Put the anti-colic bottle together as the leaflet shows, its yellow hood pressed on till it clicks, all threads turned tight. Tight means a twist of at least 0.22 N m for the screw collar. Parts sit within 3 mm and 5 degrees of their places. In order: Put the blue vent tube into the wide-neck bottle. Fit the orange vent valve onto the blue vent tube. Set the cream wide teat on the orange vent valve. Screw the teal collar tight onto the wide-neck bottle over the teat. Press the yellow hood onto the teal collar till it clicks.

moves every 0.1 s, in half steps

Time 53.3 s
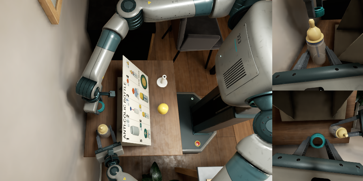C569 R460726312500600500488500401061e500642386 L465753290469550581594500535061e555684200

R501448418499456502500
R502458429499462502500
R502468446499470502500
R501480466
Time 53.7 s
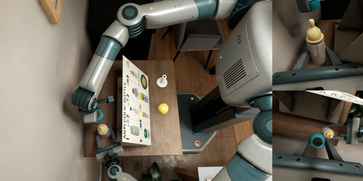C569 R460719299500600500511500401061e501638374 L465753290469550581594500535061e555684200

hold
hold
hold
hold
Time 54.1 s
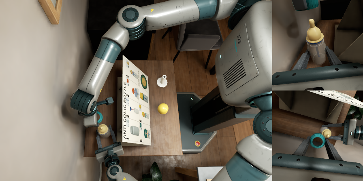C569 R460718297499600500514500401061e501638371 L465753290469550581594500535061e555684200

R511500487
R521504469
R535508449
R540514440500498500500
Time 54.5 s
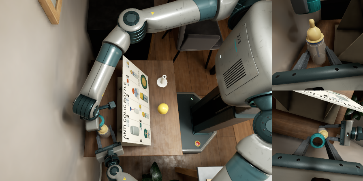C569 R463719292499600500514500401061e502638368 L465753290469550581594500535061e555684200

R532528450
R521542469
R510552489
R507554498
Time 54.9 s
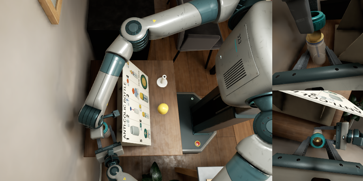C569 R466725286500600500515500401061e504642362 L465753290469550581594500535061e555684200

R504546501
R504538501
R501530503
R501526503
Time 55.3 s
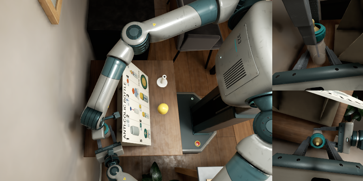C569 R466732286500600500515500401061e505646361 L465753290469550581594500535061e555684200

R503524503
R504520501
hold
R504504501
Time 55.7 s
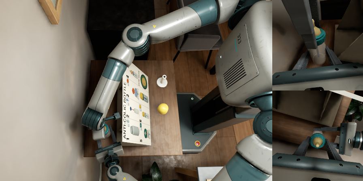C569 R466735286499600500515500401061e506648360 L465753290469550581594500535061e555684200

hold
hold
R503504503500544500500
R503504503500590500500
R503504503498626499500
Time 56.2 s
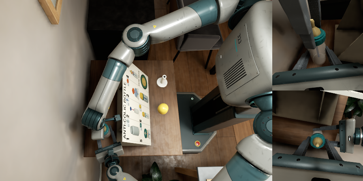C569 R466735286499600500497500400061e506648360 L465753290469550581594500535061e555684200

R503504503498640499500
R503504503498642499500
R504504501500644500500
R504504501500644500500
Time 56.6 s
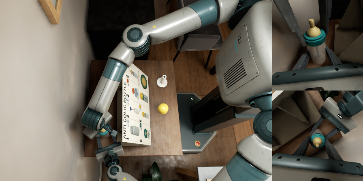C569 R466735286500600500429500430061e506649360 L465753290469550581594500535061e555684200

R504504501499646502500
R503504503497646501500
R503504503497644501500
R503504503497644501500
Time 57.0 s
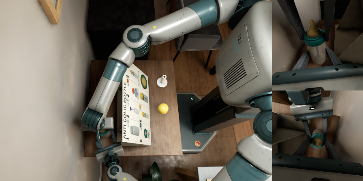C569 R466735286500600500400500502061e506650360 L465753290469550581594500535061e555684200

R503504503499644502500
R504504501500644500500
R503504503500644500500
R503504503500646500500
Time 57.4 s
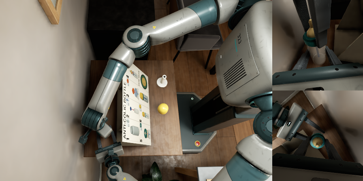C569 R466735286500600500431500573061e506651360 L465753290469550581594500535061e555684200

R503504503499646502500
R503504503499646502500
R504504501500644500500
R504504501500644500500
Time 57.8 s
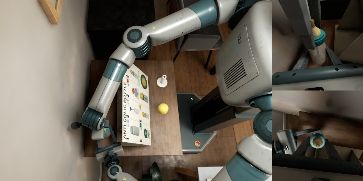C569 R466735286499600500504500600061e507652360 L465753290469550581594500535061e555684200

R504504501498644499500
R504504501498644499500
R504504501498644499500
R504504501500644500500
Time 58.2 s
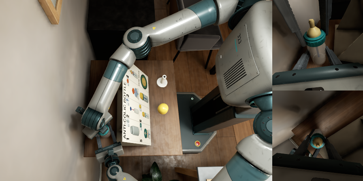C569 R466735286500600500574500567061e507653360 L465753290469550581594500535061e555684200

R504504501500638500500
R504504501499602502500
R504504501500558500511
hold
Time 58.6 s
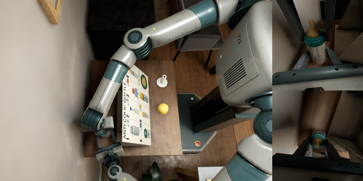C569 R466735286500600501599500512062e507654360 L465753290469549581594500535061e555685200

hold
hold
R503496503497494501500
R502496505497458501500
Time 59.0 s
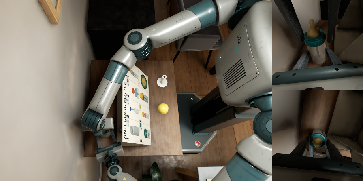C569 R466736286500600501599500510072e508655360 L465753290469550581594500535061e555684200

R501496504500414500500
R501498503500380500500
R502498501500366500500
R504498501500362500500
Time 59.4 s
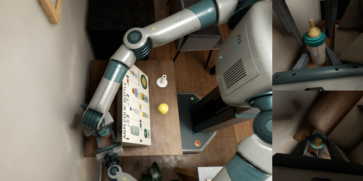C569 R466736286500600500580500560072e507654360 L465753290469550581594500535061e555684200

R503496503500360500500
R503496503500358500500
R503498503500358500500
R502498501500358500500
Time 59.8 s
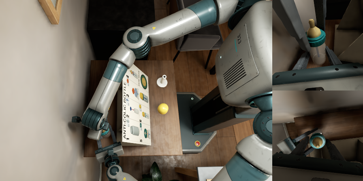C569 R466736286500600500515500599072e507652360 L465753290469550581594500535061e555684200

R502498501500358500500
R502498501500360500500
R503498503500360500500
R503496503500360500500
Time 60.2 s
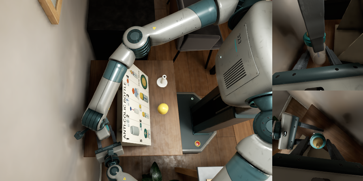C569 R466736286500600500441500581072e507651360 L465753290469550581594500535061e555684200

R501496503500358500500
R501496503500358500500
R501498503500358500500
R503498503500360500500
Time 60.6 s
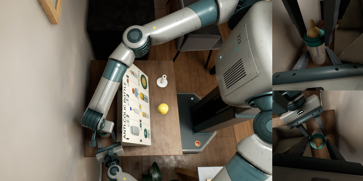C569 R466736286499600500401499515072e506650360 L465753290469550581594500535061e555684200

R503498503500360500500
R503498503500360500500
R503498503500360500500
R503498503500358500500
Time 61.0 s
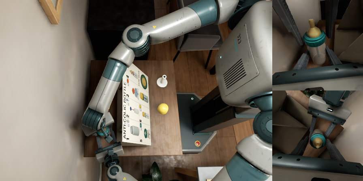C569 R466736286499600500419499441072e506649360 L465753290469550581594500535061e555684200

R504498501500358500500
R502498501502358501500
R502498501502360501500
R501496503502360501500
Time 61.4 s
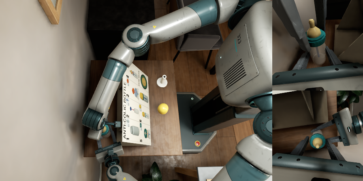C569 R466736286499600500484500401072e506648360 L465753290469550581594500535061e555684200

R501496503500360500500
R501498503500358500500
R503498503500366500500
R503498503502402501500
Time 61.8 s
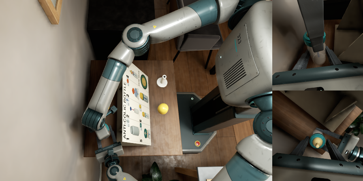C569 R466736286500600500558500419072e506648360 L465753290469550581594500535061e555684200

hold
hold
R501498503500494500485
hold
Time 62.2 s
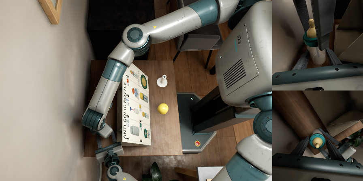C569 R466736286499600500576501435072e506647359 L465753290469550581594500535061e555684200

hold
R504498501
hold
R504498501500500500495
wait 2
R504498501498544499500
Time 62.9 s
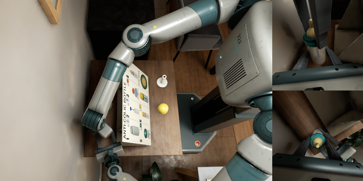C569 R466736286499600501576501435061e506647359 L465753290469550581594500535061e555684200

R504498501498588499500
R503498503498624499500
R504498501498636499500
R504498501498640499500
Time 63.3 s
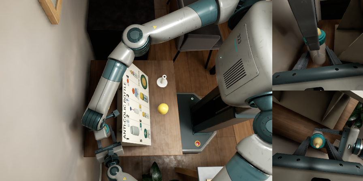C569 R466736286500600501521501402061e506648359 L465753290469550581594500535061e555684200

R504498501498640499500
R503498503498640499500
R503498503497640501500
R501498503497642501500
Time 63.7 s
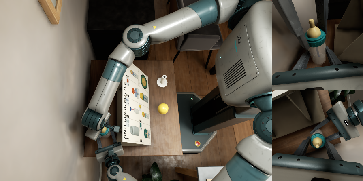C569 R466736286500600500447500415061e506648359 L465753290469550581594501535061e555684200

R501498503499642502500
R501498503500642500500
R501498503499642502500
R503498503499642502500
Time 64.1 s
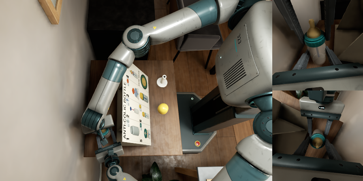C569 R466736286500600500402500478061e506649359 L465753290469550581594500535061e555684200

R503498503499640502500e504514499
R503498503499640502500
R503498503499640502500
R503498503500642500500
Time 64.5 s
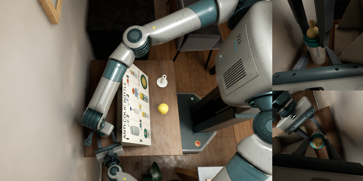C569 R466736286500600500415500553061e506651360 L465753290469549581594501535061e555684200

R504498501500642500500
R504498501500642500500
R504498501500640500500
R504498501500640500500
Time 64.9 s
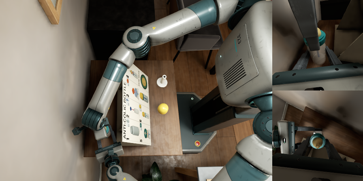C569 R466737286500600500477500597061e507652360 L465753290469549581594500535061e555685200

R503498503500640500500
R503498503500642500500
R503498503500642500500
R504498501500642500500
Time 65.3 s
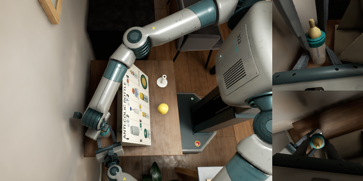C569 R466737286500600500553500585061e507653360 L465753290469550581594500535061e555684200

R504498501500642500500
R504498501500642500500
R504498501500634500500
R503498503500598500500
